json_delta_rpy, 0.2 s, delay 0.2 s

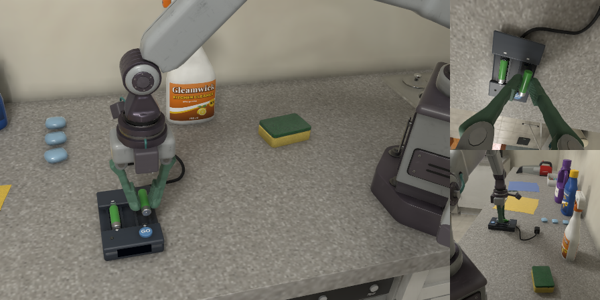R 399 343 59, 4 -3 -100, -71 -70 -1, 12. Camera 38 801 547, 37 -74 -56, -88 -48 6

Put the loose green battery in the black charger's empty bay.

{"arm": {"grip": 0.00}}
